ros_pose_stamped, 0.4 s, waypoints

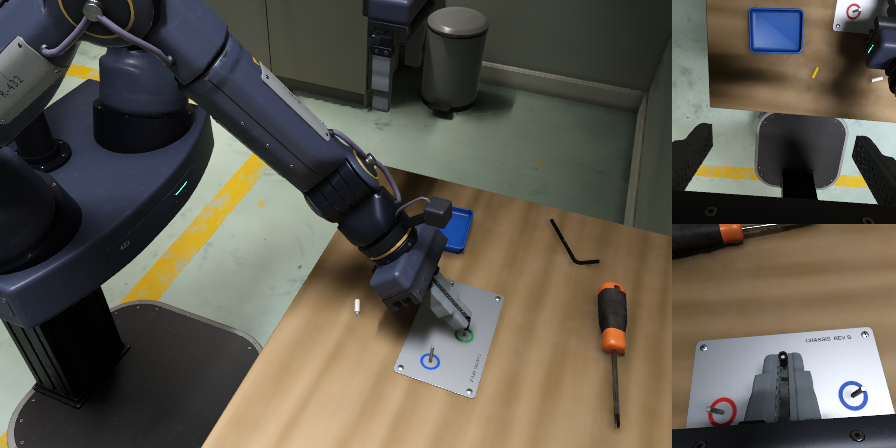R 644 -30 854, 70 0 -71, 0 -100 0, 6. L 497 130 1068, 0 0 -100, 0 -100 0, 110. Camera 700 -540 1453, -29 68 -67, 92 39 0
right_pose: {position: {x: 0.6436, y: -0.0299, z: 0.8539}, orientation: {x: 0.925, y: 0.000, z: 0.381, w: 0.000}}
right_gripper: {position: 0.0058}
left_pose: {position: {x: 0.4974, y: 0.1299, z: 1.0680}, orientation: {x: 1.000, y: 0.000, z: -0.001, w: 0.000}}
left_gripper: {position: 0.1100}

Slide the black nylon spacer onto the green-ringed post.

right_pose: {position: {x: 0.6437, y: -0.0297, z: 0.8436}, orientation: {x: 0.924, y: 0.000, z: 0.382, w: 0.000}}
right_gripper: {position: 0.0000}
left_pose: {position: {x: 0.4974, y: 0.1300, z: 1.0680}, orientation: {x: 1.000, y: 0.000, z: -0.001, w: 0.000}}
